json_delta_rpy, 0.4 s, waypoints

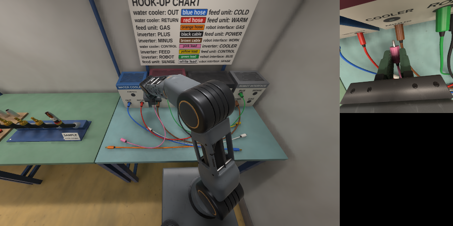R 533 245 137, 40 0 -92, -2 -100 0, 16. Base. Camera 17 164 628, 65 -2 -76, -3 -100 0

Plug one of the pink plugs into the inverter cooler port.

{"arm": {"position": {"x": 17.7, "y": -3.8, "z": 4.6}, "grip": 0.00}}
